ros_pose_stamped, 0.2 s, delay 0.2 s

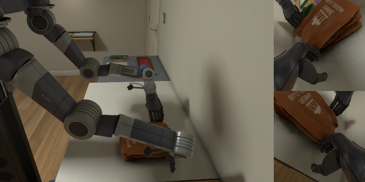R 590 -196 41, 11 0 -99, 3 100 1, 45, tips 15 16 124, 21 78 125, 4 73 125, -13 78 122, -27 80 109. L 569 95 39, 10 0 -99, -5 100 0, 44, tips 15 -16 125, 21 -78 125, 4 -74 125, -12 -79 122, -28 -80 109. Base. Camera 397 -733 661, 10 88 -47, 99 -11 0
right_pose: {position: {x: 0.5902, y: -0.1963, z: 0.0410}, orientation: {x: 0.013, y: 0.998, z: 0.003, w: 0.056}}
right_gripper: {position: 0.0446}
right_thumb: {thumb_x: 0.0153, thumb_y: 0.0158, thumb_z: 0.1243}
right_index: {index_x: 0.0211, index_y: 0.0776, index_z: 0.1251}
right_middle: {middle_x: 0.0044, middle_y: 0.0732, middle_z: 0.1248}
right_ring: {ring_x: -0.0128, ring_y: 0.0779, ring_z: 0.1220}
right_little: {little_x: -0.0273, little_y: 0.0801, little_z: 0.1092}
left_pose: {position: {x: 0.5693, y: 0.0947, z: 0.0386}, orientation: {x: -0.024, y: 0.998, z: 0.000, w: 0.053}}
left_gripper: {position: 0.0443}
left_thumb: {thumb_x: 0.0148, thumb_y: -0.0163, thumb_z: 0.1245}
left_index: {index_x: 0.0207, index_y: -0.0775, index_z: 0.1252}
left_middle: {middle_x: 0.0040, middle_y: -0.0737, middle_z: 0.1245}
left_ring: {ring_x: -0.0124, ring_y: -0.0787, ring_z: 0.1218}
left_little: {little_x: -0.0278, little_y: -0.0805, little_z: 0.1093}
base: {forward: 0.0000, left: 0.0000, turn_left: 0.000}

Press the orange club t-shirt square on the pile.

right_pose: {position: {x: 0.5900, y: -0.1964, z: 0.0401}, orientation: {x: 0.013, y: 0.998, z: 0.003, w: 0.056}}
right_gripper: {position: 0.0494}
right_thumb: {thumb_x: 0.0154, thumb_y: 0.0156, thumb_z: 0.1243}
right_index: {index_x: 0.0211, index_y: 0.0777, index_z: 0.1251}
right_middle: {middle_x: 0.0042, middle_y: 0.0825, middle_z: 0.1257}
right_little: {little_x: -0.0271, little_y: 0.0798, little_z: 0.1091}
left_pose: {position: {x: 0.5697, y: 0.0943, z: 0.0380}, orientation: {x: -0.023, y: 0.998, z: 0.000, w: 0.052}}
left_gripper: {position: 0.0484}
left_thumb: {thumb_x: 0.0147, thumb_y: -0.0161, thumb_z: 0.1245}
left_index: {index_x: 0.0207, index_y: -0.0776, index_z: 0.1252}
left_middle: {middle_x: 0.0040, middle_y: -0.0817, middle_z: 0.1259}
left_ring: {ring_x: -0.0124, ring_y: -0.0795, ring_z: 0.1218}
left_little: {little_x: -0.0279, little_y: -0.0809, little_z: 0.1095}
